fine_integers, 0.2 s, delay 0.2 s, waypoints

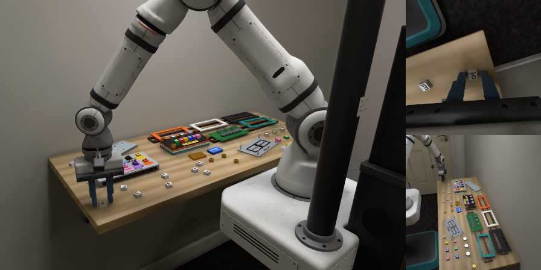R 382 400 22, 0 0 -100, 27 96 0, 28. Camera -328 664 498, 71 -59 -37, -63 -78 3
38151,40042,2222,4213,31087,-23,2811

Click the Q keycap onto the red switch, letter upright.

38103,40014,1261,4147,31085,-3,2811
